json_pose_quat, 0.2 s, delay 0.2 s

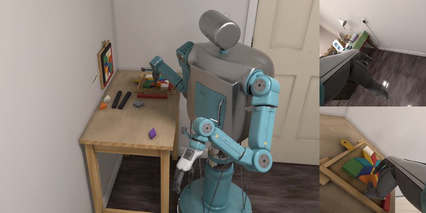R -17 -623 43, 2 -2 -100, -71 -70 0, 18, tips 17 24 107, 17 69 108, 6 45 63. L 507 242 149, 0 0 -100, -95 -31 0, 96, tips 15 12 123, 21 -106 124, 4 -106 125. Base. Camera 1147 914 1052, -52 -67 -53, -79 62 0
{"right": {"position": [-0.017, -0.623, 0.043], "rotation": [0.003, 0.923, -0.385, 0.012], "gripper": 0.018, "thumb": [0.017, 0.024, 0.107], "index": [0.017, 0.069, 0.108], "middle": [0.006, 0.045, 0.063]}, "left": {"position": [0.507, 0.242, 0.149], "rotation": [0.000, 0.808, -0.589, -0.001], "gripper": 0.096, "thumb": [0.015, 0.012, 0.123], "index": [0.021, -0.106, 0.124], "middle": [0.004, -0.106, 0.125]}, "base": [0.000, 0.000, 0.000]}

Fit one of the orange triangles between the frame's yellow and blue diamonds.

{"right": {"position": [-0.014, -0.624, 0.040], "rotation": [0.013, 0.928, -0.372, 0.015], "gripper": 0.002, "thumb": [0.017, 0.029, 0.105], "index": [0.018, 0.064, 0.106]}, "left": {"position": [0.507, 0.242, 0.148]}}
